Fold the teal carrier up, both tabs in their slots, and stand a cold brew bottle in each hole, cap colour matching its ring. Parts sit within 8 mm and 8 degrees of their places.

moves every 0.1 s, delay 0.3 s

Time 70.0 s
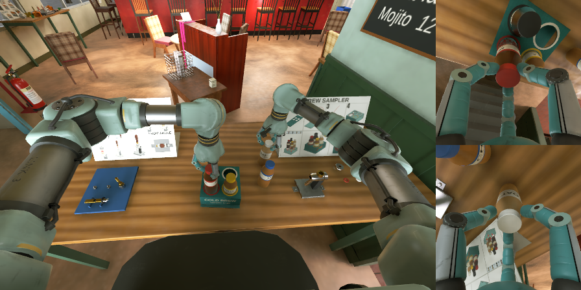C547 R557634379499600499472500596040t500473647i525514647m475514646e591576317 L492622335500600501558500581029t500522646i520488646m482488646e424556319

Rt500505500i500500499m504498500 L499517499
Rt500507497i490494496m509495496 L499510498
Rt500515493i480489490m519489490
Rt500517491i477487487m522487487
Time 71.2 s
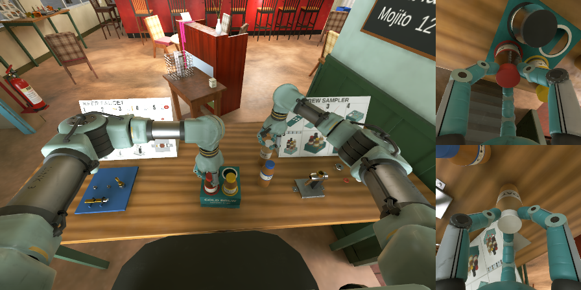C547 R556634379499600500472500596030t500479646i521512646m480512646e591577317 L492633335500600501558499581029t500522646i520488646m482488646e424566318

hold
R499497499
hold
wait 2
L499501498t500488494i484509492m515509492
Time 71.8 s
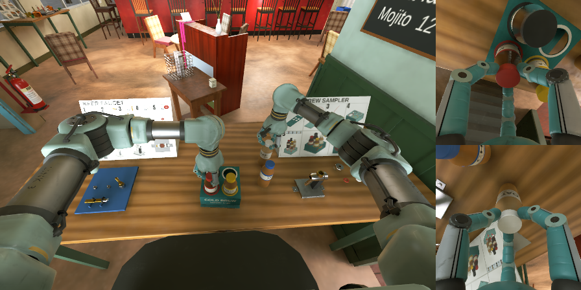C547 R556634379499600499472500596030t500479646i521512646m480512646e591576317 L492633335500600501558499581029t500522646i520488646m482488646e424566318

R500497498 L499500498t500501500i499500500m501500500
R500493498 L499494498t500502500i501499500m499499500
R500488498 L499487498t500502500i502499500m498499500
R500479498 L499476498t500503500i503498500m497498500
R497472496500499500500 L496468498t500499500i500500499m500500499
R483465488500493500500t500518491i475487486m524487486 L482472497500497500500t500508500i507496500m492496500
R467463479500486500500t500520490i473486484m527485484e494487506 L465482495500494500500m492496500
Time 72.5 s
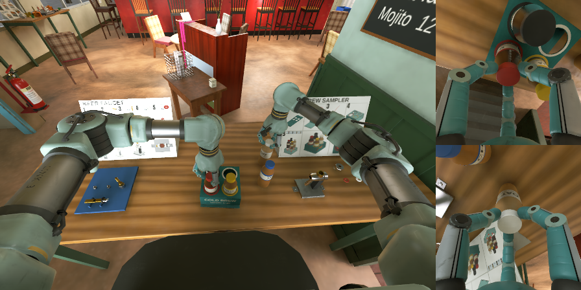C547 R557632379499600499472500596030t500479646i521512646m480512646e591576317 L492632335500600501558500581035t500525646i522486646m480487646e424565318

R453464472500479500500t500522488i470484481m529484481 L451491493500492500500
R446466468500476499500 L444495492500492500500t500503500i503499500
R443470467500475499500 L442496491500493500500
R442474466500475500500 L443496491499493500500
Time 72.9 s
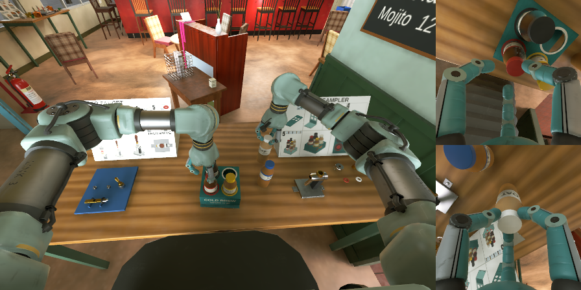C547 R551623375499600500464500593029t500479646i520512646m480512646e592571318 L486624334500600501555499583049t500533646i528483646m473484646e419559318

R442480464499476500500 L443497491499493500500
R442485463499476500500 L443497491499493500500
R442491461499476500500e468500511 L443497491500492500500
R445495461500476500500e466505510 L446497491500491500500
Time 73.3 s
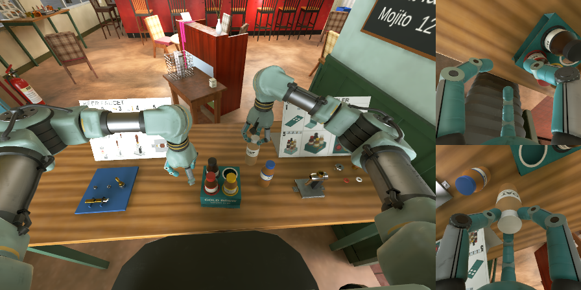C547 R532614364500600500438500578029t500480645i520512646m480512646e587566322 L467623332500600501547499588053t500534646i530483646m471483646e400557310

R460498470500482500500e474506507 L461498493
R477498482 L478498495
hold
L499498499
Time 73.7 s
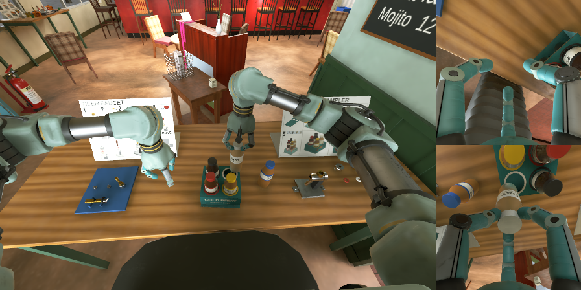C547 R515612353500600500420501560029t500480645i520512646m480512646e578566325 L450623329500600501539499592053t500534646i530483646m471483646e386556300

hold
hold
hold
hold
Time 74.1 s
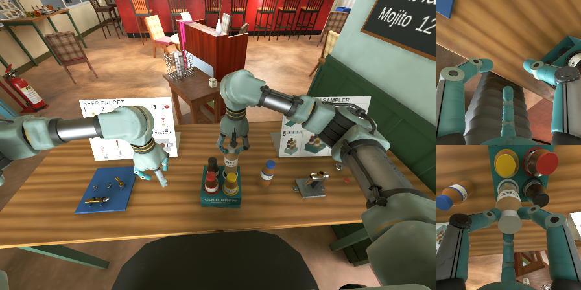C547 R512612352500600499418501558029t500480645i520512646m480512646e576566325 L448622329500600500539500592053t500534646i530483646m471483646e385556299

hold
R501499499
hold
hold
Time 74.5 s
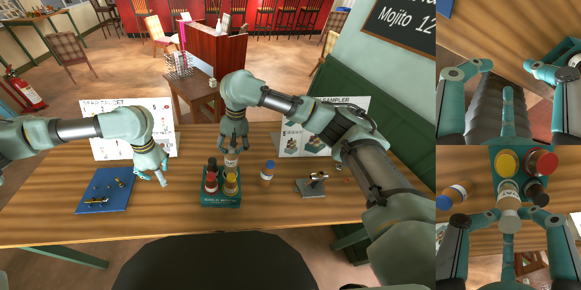C547 R512612351500600499418501558029t500480645i520512646m480512646e576566325 L448622329500600500538500592053t500534646i530483646m471483646e385556299

hold
hold
R502503499500500501500t500521489m530484480
R504509499500500503500
R504513499
